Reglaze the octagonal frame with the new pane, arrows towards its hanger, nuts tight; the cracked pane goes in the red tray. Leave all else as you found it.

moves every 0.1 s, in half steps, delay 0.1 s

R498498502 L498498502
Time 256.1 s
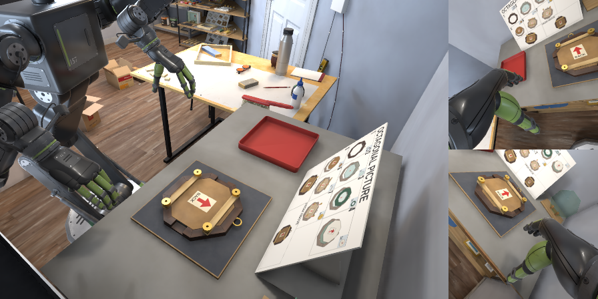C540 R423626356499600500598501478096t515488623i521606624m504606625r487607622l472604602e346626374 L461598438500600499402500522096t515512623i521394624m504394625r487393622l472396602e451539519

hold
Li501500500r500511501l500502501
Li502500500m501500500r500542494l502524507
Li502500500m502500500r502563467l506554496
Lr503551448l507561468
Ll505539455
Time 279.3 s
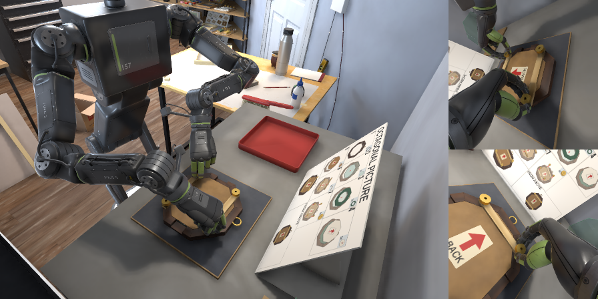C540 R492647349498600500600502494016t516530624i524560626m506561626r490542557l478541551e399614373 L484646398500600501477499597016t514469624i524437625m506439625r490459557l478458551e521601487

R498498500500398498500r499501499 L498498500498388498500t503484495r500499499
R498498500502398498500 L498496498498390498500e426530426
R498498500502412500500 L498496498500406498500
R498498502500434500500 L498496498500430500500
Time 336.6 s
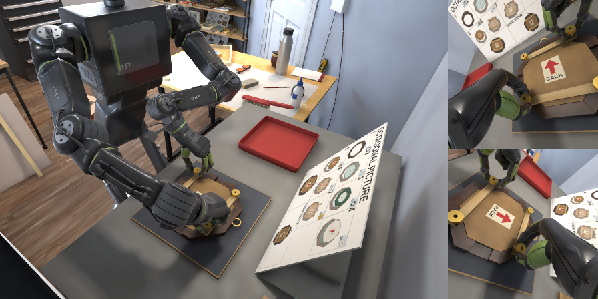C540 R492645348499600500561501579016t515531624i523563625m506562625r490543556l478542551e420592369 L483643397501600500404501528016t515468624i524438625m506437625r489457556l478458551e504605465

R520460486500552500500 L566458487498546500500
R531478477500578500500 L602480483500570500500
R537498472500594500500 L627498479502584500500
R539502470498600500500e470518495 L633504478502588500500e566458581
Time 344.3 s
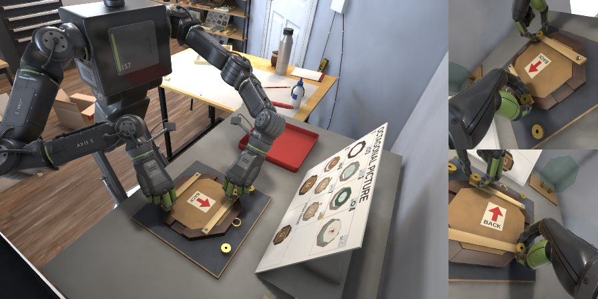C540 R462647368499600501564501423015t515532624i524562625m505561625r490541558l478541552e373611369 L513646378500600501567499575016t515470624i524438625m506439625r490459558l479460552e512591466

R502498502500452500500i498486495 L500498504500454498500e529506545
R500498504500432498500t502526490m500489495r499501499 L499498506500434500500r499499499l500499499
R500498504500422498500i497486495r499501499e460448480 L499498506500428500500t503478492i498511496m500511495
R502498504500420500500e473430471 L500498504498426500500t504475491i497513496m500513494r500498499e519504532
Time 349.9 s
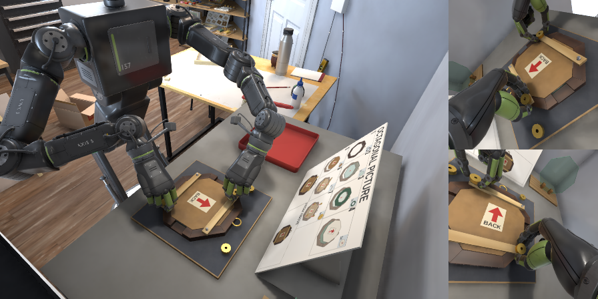C540 R463647368500600500564501423020t515528624i524563626m506564625r490540566l479539559e373611370 L513646378500600500566500575020t515472624i524436626m506437626r490460566l478461560e514587466

Rm500496501 Lt500496500m500499499
Rt500505499i499496499m500500499 Li500503499m500503499
Rt501512497i499492498m500497497r500501498l500501498 Lt501492497i500507498m500508498r500500498l500499499
Rt501514497i499491498m500496497r500500497l501500497 Lt501489496i499509497m500510497r500500497l501500497
R500498504500486500500m500495498r500500497l501501497 L500498504500488500500t501488496i499508498l501499497
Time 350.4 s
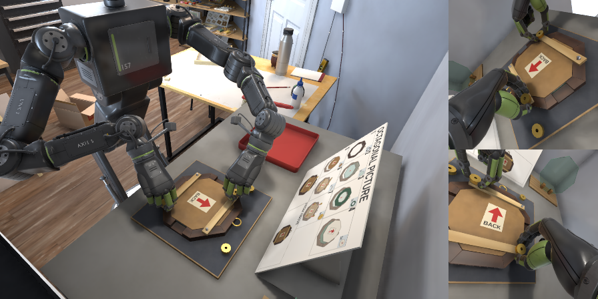C540 R463647368500600500564501423018t515529624i524562626m506562625r490540565l479539559e373612370 L513646378500600500566500575018t515469625i524436625m506437626r490460566l478461559e514588466

R498498504500460500500r500500497l501501497 L500498504500462500500t501489497m500507498r500500497
R498498504500438500500i499491497r500500497 L500498504500440498500t501488497i499506499r500500497l501500498
R498498504500428500500t502513496m500495498r500500497l500500498 L499498506500432500500t501487496i499507498m499507497l500500498e534478542
R500498504500426500500t502515495i498489496m500494497r500500497l500500498e468444476 L497498506500430500500t502485496i499508498m499508497r500500497l500500498e525478529
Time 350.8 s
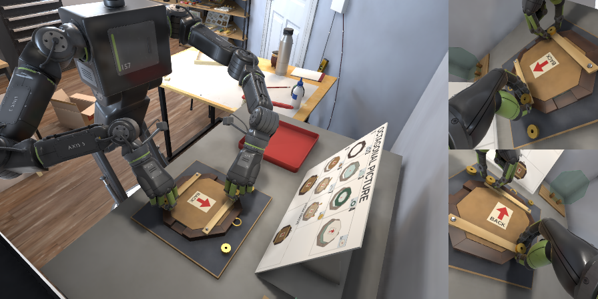C540 R463647368499600500581501442017t515530624i524562626m506562625r490540561l479540555e368607368 L513646378501600501545499589017t515470624i524437625m507438626r490460562l479460556e519587472

R500498504500424500500t502516495m500493497l500500498e481428468 L497498506500430500500t503483495m499509496l500500498e512500519
R500498502500422500500t501516495r500501497l500501498e495424467 L498498504500428500500r500499497l500499498e499526512
R500498502502420498500l500501498e509434473 L498498502498426500500i498508497l500499498
R500498502502420498500m500494498 L498498502498424500500l500499498e485522488
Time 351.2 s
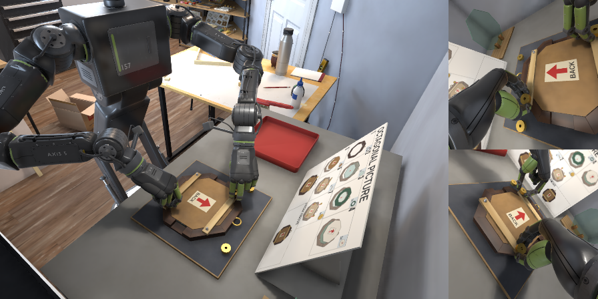C540 R462647368499600500600501494016t516531624i525561626m506561624r490541558l479540553e363594362 L513646378501600501495499600016t514469624i524437625m505439625r490460559l479460553e522587477

R500498502500420500500 L498498502500422500500r500499499
R500498502500418500500r499501499l500501499 L498496502500422500500
R500498502500412500500 L500496502500416500500
R500498502500398500500 L500498500500402500500r499499499l500499499e447508434
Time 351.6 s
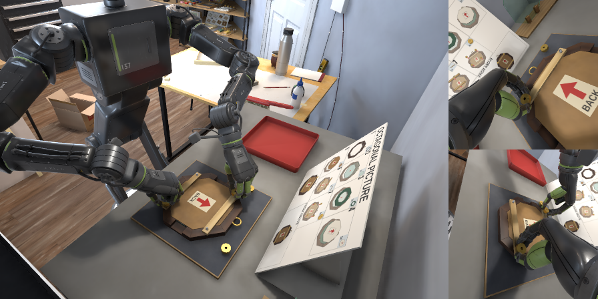C540 R462647368499600500586501550016t516531624i525561626m506561625r490541557l478541551e369590359 L513646378500600500443500582016t515469624i524437625m505439625r490459557l478459552e518591473

R500498502500384500500 L500498502502392500500
R502498502500380500500 L500498502502388500500e419484409
R502498502500388500500 L500498502502394498500
R500498502500414500500 L498496504502420498500e421476429
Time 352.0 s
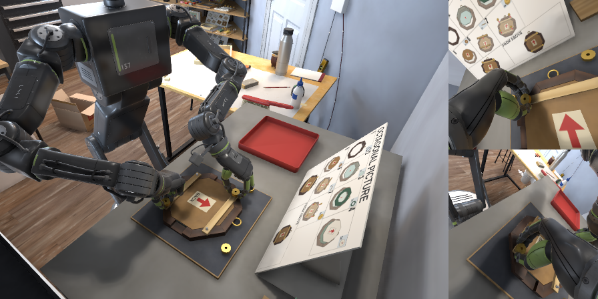C540 R462647368499600500523500597016t516531624i525561626m506561625r490542556l478542551e389592359 L513646378499600500402500520016t515469624i524438625m505439625r490458556l478458551e505591459

R500496502498444500500 L497496506502448500500
R500496504498474502500 L497496506500474500500t502485495m501507497r500499500
Lt502488497i499506499m501505499
R500498504498500500500 Lm500505498
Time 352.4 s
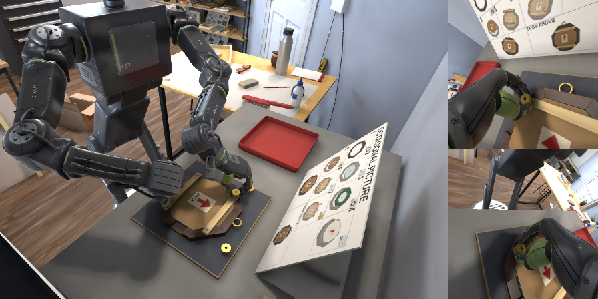C540 R463647368499600501479499598016t516531624i525561626m506562625r490542556l478542551e401591361 L513646378500600500402500478016t515469624i524438625m506439625r490458556l478458551e494588449

hold
Rt500516495i497489496m500495498r500501500 L500498504
Rt500510497i498493498m500497499 Lt500493498i499504498m500504498
R500496502t500502500i500499500m500499500r500500499 Lt500499500i500501500m500501500
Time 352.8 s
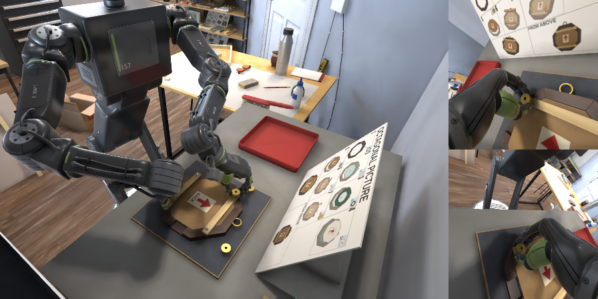C540 R463647368499600500479500598016t516531624i524561626m506561625r490542556l478542551e401591361 L513646378500600500403501478016t515469624i524437626m506439625r490457556l478458551e494588449

R500496502500504500500t500498500i501502500m500502500r500499500 L500496504500504500500t500502500i500498500m500498500e500494496
R500496502500512500500t500496500i500504500m500504500 L500496504500514500500t500504500i500496500m500496500e513494505
R500496502500534500500t500495500i500504500m500505500 L500496502500532500500t500505500i500494500m500493500r500501501l500501501
R500496502500570500500t500497500i500503500e441500488 L500494502500564500500i500496500r500500503
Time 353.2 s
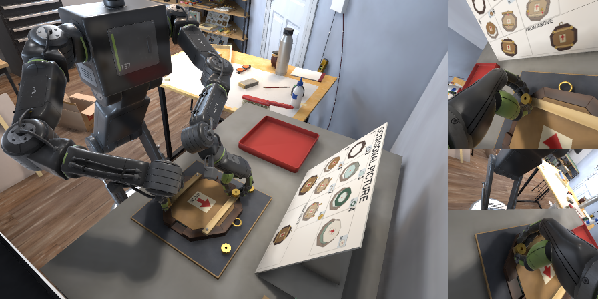C540 R463647368499600500485500599022t516528624i525565626m506565625r490541556l478542550e400591361 L513645378501600500401501485023t515472625i524434626m506436626r490457556l478458551e495587450

R498494502498598500500t500499500i500504500r500499502l500499501 L500492504500592500500t500502500r500501504l501502505
R498494504498612500500i499502499r500499504l500499503 L499494506500606500500i499501500m500500499r500501503l501501503e584490575
R500494504500614498500t499500500m500501500r500499507l501498506 L499496506500606502500r500503504l501501506
R500496504500606498500l500499504 L500498504500598502500r500502504
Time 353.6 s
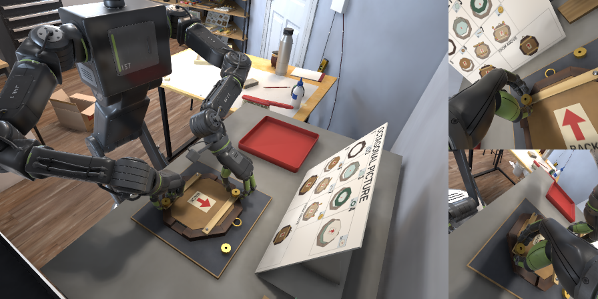C540 R463646368498600499554502584027t516526624i524568625m506567625r490540559l478541553e383591359 L513645378501600501413501550029t515475625i524431626m506432625r490459560l478460555e511587462

R500498504500598498500 L502498502498592502500l500501504e542490555
R500498502500590498500r500500502l500500502 L502498502498586502500r500500502l500500502
R500498504500584498500r500500502 L502498504498580500500r500500502e523480527
R499498506500580498500r500500502e470528515 L502498502500576500500
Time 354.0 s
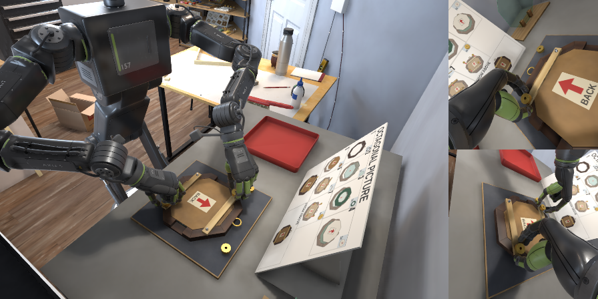C540 R462646368498600500596502529028t515525624i524568625m506568625r490540564l478540557e367589359 L513645378501600501463499593028t515475625i523432626m506432625r490460564l478461559e521584474

R500496504500576498500r500500502l501500502e483558524 L504494502500572502500
R500498502500576500500e499574530 L502496500498570502500
R500498502500574500500e515576532 L502496500498568502500
R500500502500576500500l500499501 L500500502500570500500
